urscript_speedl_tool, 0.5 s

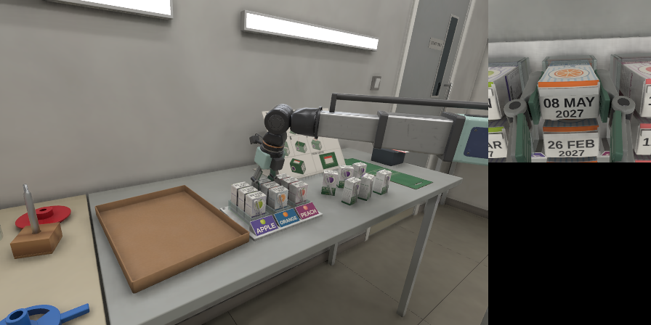R 67 318 740, -14 97 22, 84 0 55, 47. Base. Camera 386, 1 31 95, 100 -3 0

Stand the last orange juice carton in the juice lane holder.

speedl(in_tool([0.005, 0.000, -0.015, 0.00, 0.00, 0.00]), a=5)
rq_move(75)
set_base([0.000, 0.000, 0.000])
